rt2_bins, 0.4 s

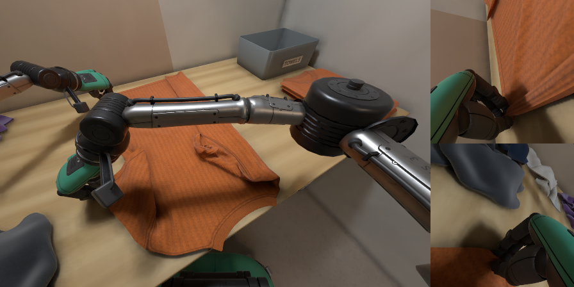R 333 255 17, 9 8 -99, -39 92 4, 1, tips 14 38 125, 21 54 126, 4 53 126, -13 53 122, -28 53 110. L 715 439 17, 42 41 -81, -77 64 -7, 0, tips 15 -40 125, 21 -55 126, 4 -54 125, -13 -52 122, -27 -54 109. Base. Head 0 34. Camera 212 -1 347, 62 0 -78, 0 -100 0

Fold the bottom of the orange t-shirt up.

0 129 126 127 128 128 128 255 129 136 126 128 123 126 128 125 127 128 124 128 128 126 128 130 126 128 128 128 128 255 128 128 128 128 128 128 128 129 128 128 130 128 128 130 128 128 128 128 128 128
